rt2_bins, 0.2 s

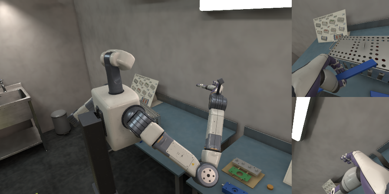R 533 -132 573, 3 100 6, 99 -3 -13, 96, tips 15 -12 123, 21 106 124, 4 106 125, -13 107 122, -28 104 102. L 235 641 187, 22 -23 -95, -72 -69 0, 18, tips 15 -30 124, 23 -63 126, 6 -63 125, -10 -43 56, -22 -42 51. Base. Camera -250 -949 1013, 40 82 -41, 88 -47 -9

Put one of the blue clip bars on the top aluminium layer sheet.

0 128 128 128 128 128 128 0 128 128 128 128 128 128 128 128 128 128 128 128 128 128 128 139 94 134 129 129 155 248 128 128 128 128 128 128 128 128 128 128 128 128 128 128 128 128 128 128
